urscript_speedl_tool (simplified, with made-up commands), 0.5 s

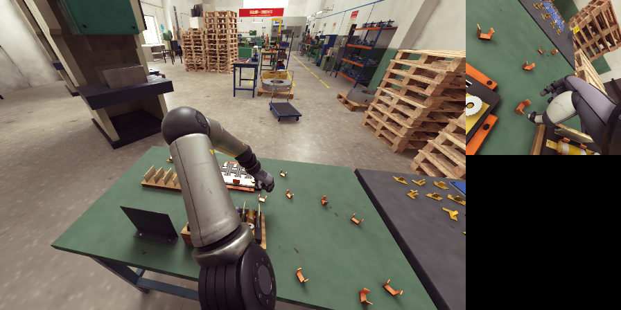R 131 523 435, 0 100 1, 93 0 -36, 25, tips 13 13 104, 13 66 106, 5 37 62, -8 34 56. Base. Head -80 38. Camera 1457, 0 62 79, 100 0 0

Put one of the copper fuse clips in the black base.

speedl(in_tool([-0.006, 0.005, 0.100, 0.00, 0.00, 0.01]), a=5)
rq_move(175)
set_thumb([0.000, 0.000, 0.000])
set_index([0.000, 0.000, 0.000])
set_middle([0.000, 0.000, 0.000])
set_ring([0.000, 0.000, 0.000])
set_base([0.000, 0.000, 0.000])
set_head([0.00, 0.00])
